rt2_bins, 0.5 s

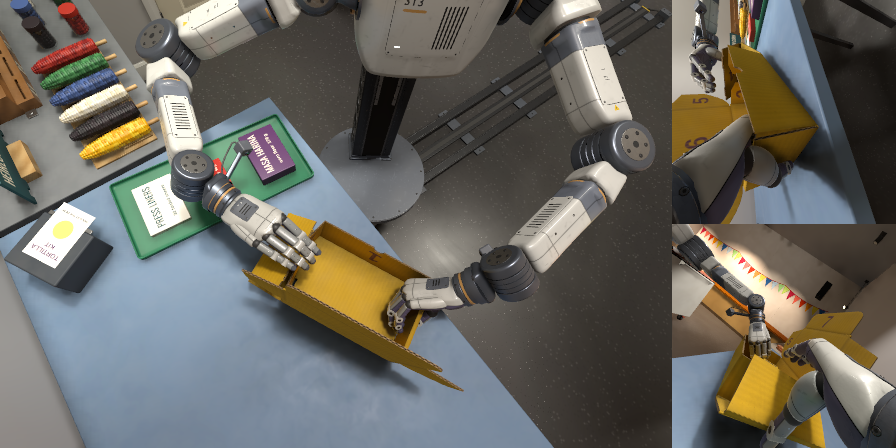R 537 -261 905, 39 55 -74, 41 61 67, 96, tips 10 -25 117, 21 103 125, 4 103 125, -13 104 122, -28 103 103. L 667 -38 821, 59 -24 -77, 42 91 4, 4, tips 13 -37 123, 20 -56 123, 4 -56 124, -13 -63 120, -28 -59 108. Base. Camera 735 -216 1537, -36 5 -93, 1 100 5

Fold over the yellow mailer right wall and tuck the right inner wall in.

0 123 118 122 126 129 127 69 130 134 128 128 128 128 128 128 128 128 128 128 128 128 128 128 128 128 128 128 128 255 128 128 128 128 128 128 128 128 128 128 128 128 128 128 128 128 128 128
